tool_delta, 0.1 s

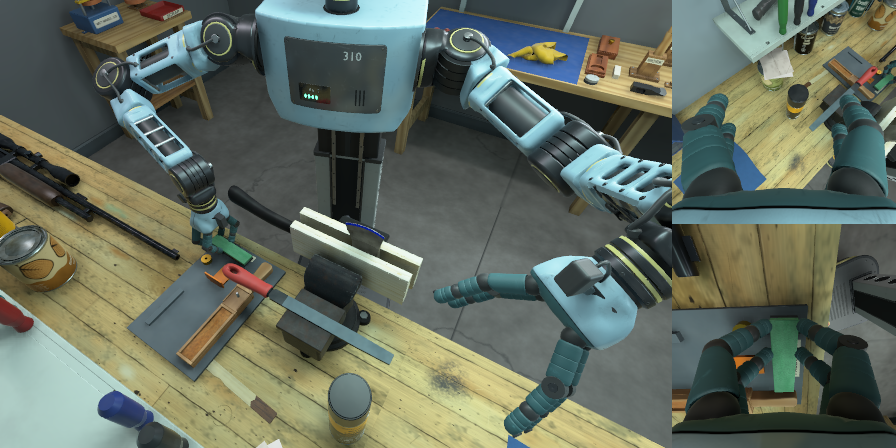R -293 712 532, 0 100 0, 56 0 83, 24, tips 19 -19 130, 19 20 130, -19 20 131, -19 -20 130. L 151 365 130, -71 67 -23, -31 0 95, 112, tips 19 66 131, 19 -66 131, -19 -66 131, -19 66 131. Base. Camera 753, 0 77 64, 100 0 0

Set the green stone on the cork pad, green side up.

R497461475500499487485t500518493i500469486m500469485r500530485 L500500500500500500500m500500500r500500500 B500500500
